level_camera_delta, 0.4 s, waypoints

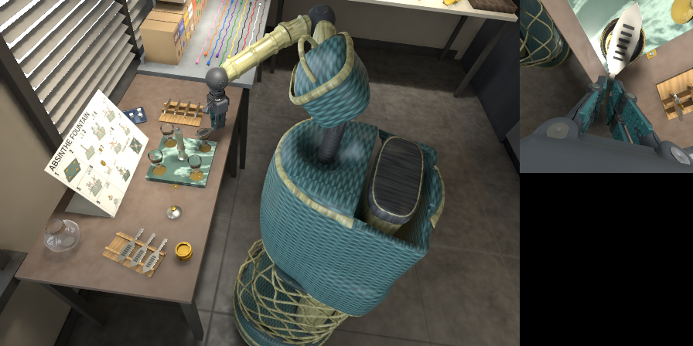R -111 976 1028, -1 100 0, -62 0 79, 12. Base. Camera 1869, 6 78 62, 100 -7 0

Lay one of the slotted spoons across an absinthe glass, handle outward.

R499499500500500499522 B500500500
